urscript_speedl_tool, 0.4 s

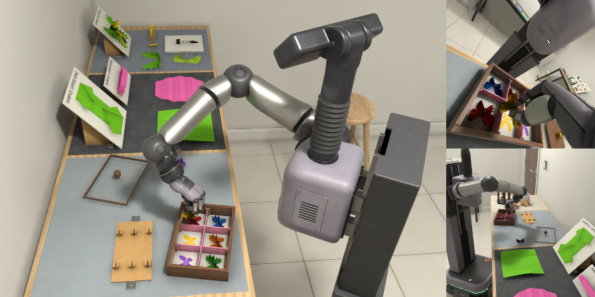R -55 896 858, 1 100 -3, 88 -2 -47, 1, tips 13 29 105, 13 49 105, 6 37 60, -8 34 54. Base. Camera 982, 2 62 78, 100 -3 0

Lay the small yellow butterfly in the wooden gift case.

speedl(in_tool([-0.070, 0.025, 0.017, -0.10, 0.09, -0.66]), a=5)
rq_move(254)
set_thumb([0.000, 0.000, 0.000])
set_index([0.000, 0.000, 0.000])
set_middle([0.000, 0.000, 0.000])
set_ring([0.000, 0.000, 0.000])
set_base([0.000, 0.000, 0.000])
